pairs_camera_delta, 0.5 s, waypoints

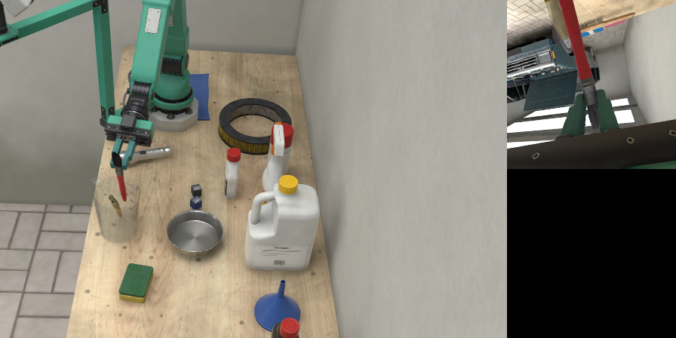R -320 -14 1593, -16 82 -54, 99 16 -4, 17. Camera 1362, 9 -74 -67

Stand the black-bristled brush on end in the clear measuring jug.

position x=-5 y=+56 z=+84 rotation rx=+0.1 ry=+0.0 rz=-0.1 grip=-17
